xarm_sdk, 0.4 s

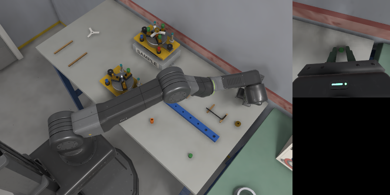R 783 -394 18, 44 17 -88, 35 -94 0, 30. Base. Camera 34 -464 1068, 35 35 -87, 69 -72 -1
arm.set_servo_cartesian([783.5, -394.1, 17.9, -179.9, -28.0, 20.5])
arm.set_gripper_position(230)
base.move(0.0, 0.0, 0.0)

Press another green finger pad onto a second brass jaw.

arm.set_servo_cartesian([783.9, -394.5, 17.6, -179.9, -28.0, 20.4])
arm.set_gripper_position(16)
base.move(0.2, 0.0, 0.0)
